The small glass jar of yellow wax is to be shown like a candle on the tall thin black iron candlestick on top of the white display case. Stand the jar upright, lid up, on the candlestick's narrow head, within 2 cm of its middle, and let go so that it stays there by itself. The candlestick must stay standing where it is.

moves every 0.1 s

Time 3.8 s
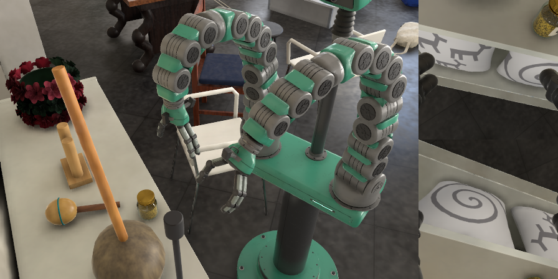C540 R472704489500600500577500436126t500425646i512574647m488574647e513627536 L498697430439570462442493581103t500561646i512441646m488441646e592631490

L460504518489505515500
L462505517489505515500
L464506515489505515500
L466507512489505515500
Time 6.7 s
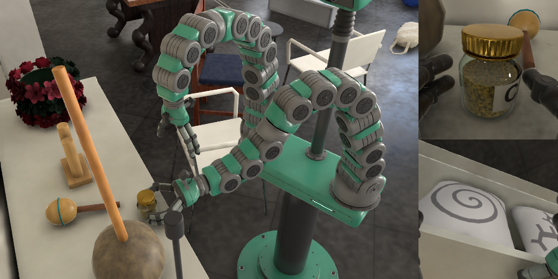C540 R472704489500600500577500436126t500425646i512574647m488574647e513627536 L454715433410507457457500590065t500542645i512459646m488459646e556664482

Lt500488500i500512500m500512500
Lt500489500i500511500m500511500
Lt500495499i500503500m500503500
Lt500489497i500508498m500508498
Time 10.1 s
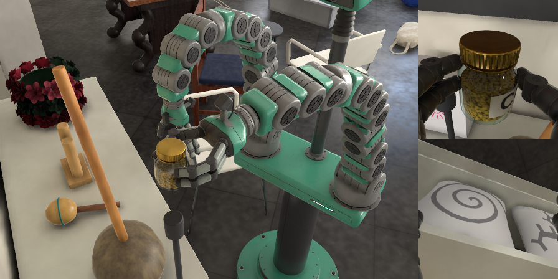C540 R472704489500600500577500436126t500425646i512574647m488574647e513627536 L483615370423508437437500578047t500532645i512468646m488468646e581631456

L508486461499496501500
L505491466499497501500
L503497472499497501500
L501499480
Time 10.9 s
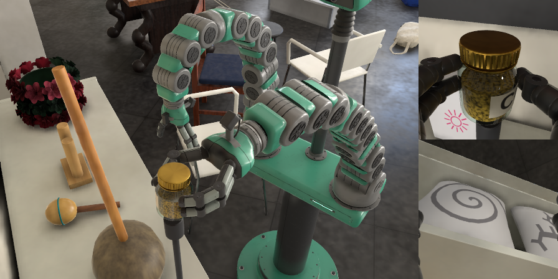C540 R472704489500600500577500436126t500425646i512574647m488574647e513627536 L485612353426506433433500574047t500532645i512468646m488468646e573640441

hold
hold
L499501501501500499500
L498503501
L497504500502500499500
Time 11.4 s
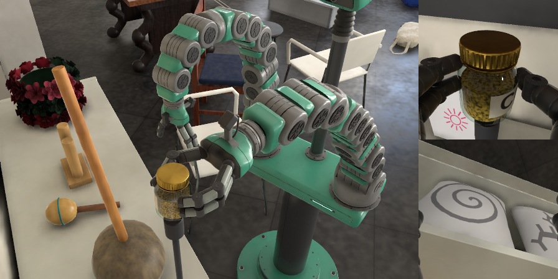C540 R472704489500600500577500436126t500425646i512574647m488574647e513627536 L484613353426507433432500574047t500532645i512468646m488468646e572640441

L498504500502500498500
L499504500
L499505500501500499500
L499505500502500499500
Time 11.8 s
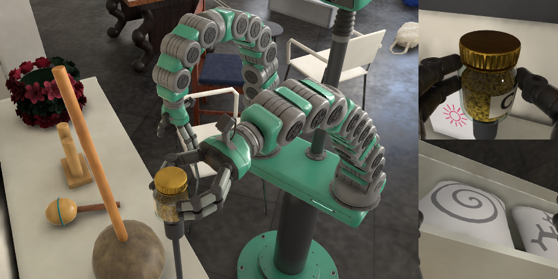C540 R472704489500600500577500436126t500425646i512574647m488574647e513627536 L484615353427510433432500574047t500532645i512468646m488468646e571641440

L499504500502500498500
L499504499502500498500
L499505499
L500506499501500499500
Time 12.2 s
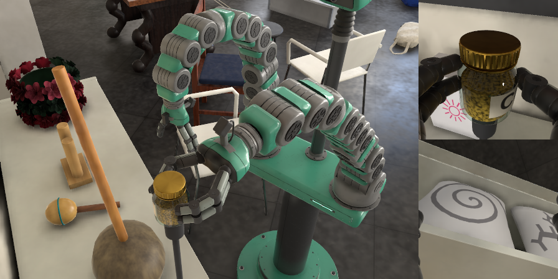C540 R472704489500600500577500436126t500425646i512574647m488574647e513627536 L483617353427514433432500574047t500532645i512468646m488468646e570642439

L500505500
L500504500
L500503500
L500503500
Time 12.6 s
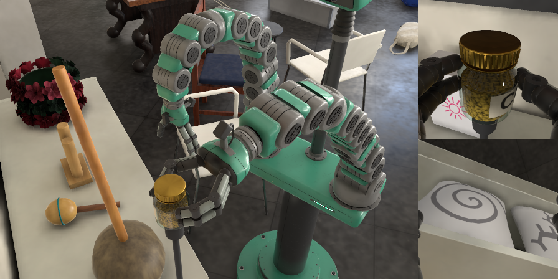C540 R472704489500600500577500436126t500425646i512574647m488574647e513627536 L483618353427514433433500574047t500532645i512468646m488468646e571641440

L500500500
hold
hold
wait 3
Lt500485496i500513497m500513497
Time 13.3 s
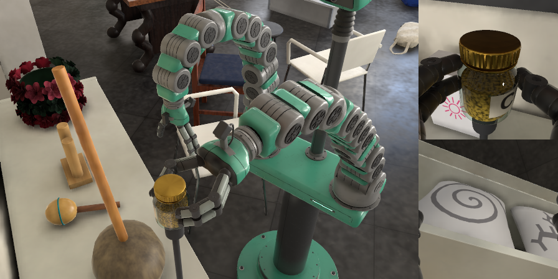C540 R472704489500600500577500436126t500425646i512574647m488574647e513627536 L483618353427514433432500574047t500532645i512468646m488468646e571641440

L500500500500499500500t500495499i500504499m500504499
Lt500501500i500499500m500499500
Lt500501500i500499500m500499500
Lt500501500i500498500m500498500
Lt500502500i500498500m500498500
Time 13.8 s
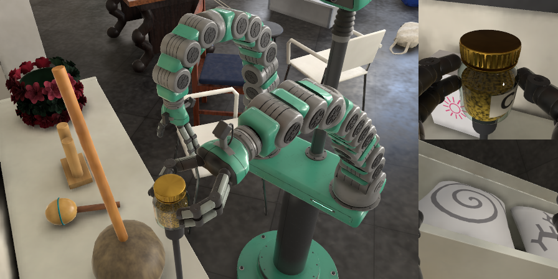C540 R472704489500600500577500436126t500425646i512574647m488574647e513627536 L483618353428514433432500573052t500535645i512466646m488466646e571641440

L502500502t500506500i500494500m500494500
L505500505t500512500i500489500m500489500
L509499508t500516500i500485500m500485500
L513500511t500517500i500483500m500482500
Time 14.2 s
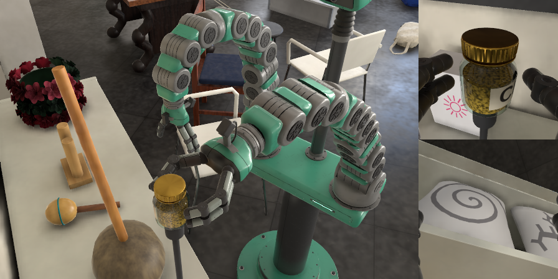C540 R472704489500600500577500436126t500425646i512574647m488574647e513627536 L485618354428514432432500573068t500543645i512458646m488458646e574638443

L516499514t500513500i500487500
L520498518
L524498522
L527496524m500499500
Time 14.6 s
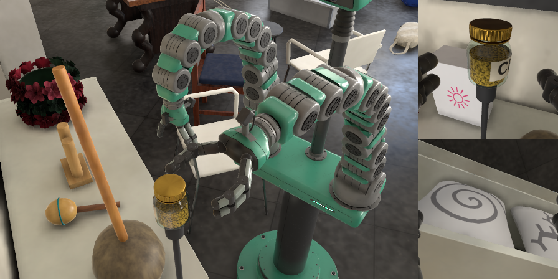C540 R472704489500600500577500436126t500425646i512574647m488574647e512627536 L494618363428513432432500573098t500558646i512443647m488443646e586630453

L526497523
L524496521
L517497515
L511497510
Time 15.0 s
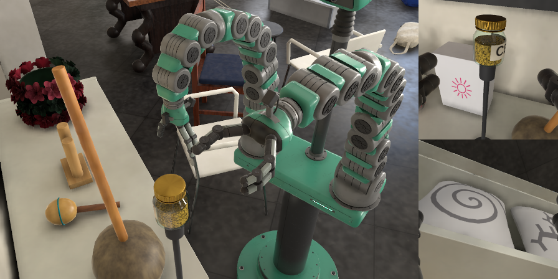C540 R472704489500600500577500436126t500425646i512574647m488574647e512627536 L504616372428513432432500573099t500559646i512443647m488443646e597625463

L505499504
hold
hold
hold
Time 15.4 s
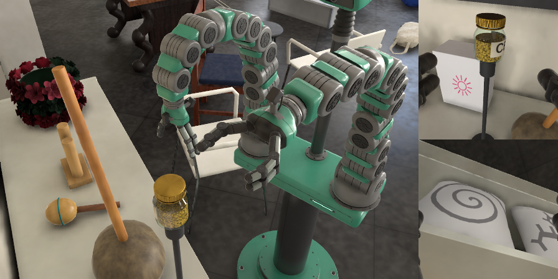C540 R472704489500600500577500436126t500425646i512574647m488574647e513627536 L506616373428514433432500573099t500559646i512443647m488443646e598624464

hold
hold
hold
hold
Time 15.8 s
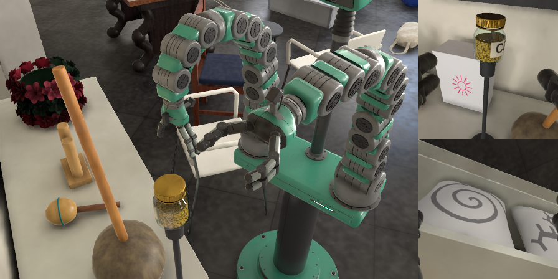C540 R472704489500600500577500436126t500425646i512574647m488574647e513627536 L506616373428514433432500573099t500559646i512443647m488443646e598624464

hold
